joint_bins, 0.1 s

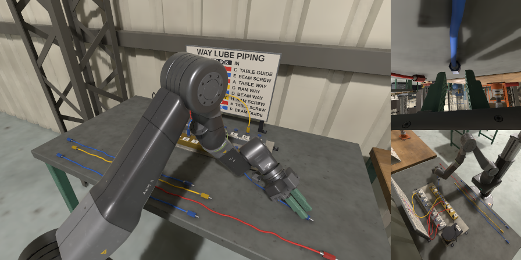R joints 21 54 87 -72 60 -46, 529 -396 826, -20 -81 -56, 97 -24 0, 24. Torso joints 350. Base. Camera 27 -307 1356, 74 42 -53, 49 -87 0

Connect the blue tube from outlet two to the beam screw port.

128 129 128 127 128 129 57 128 128 128 128
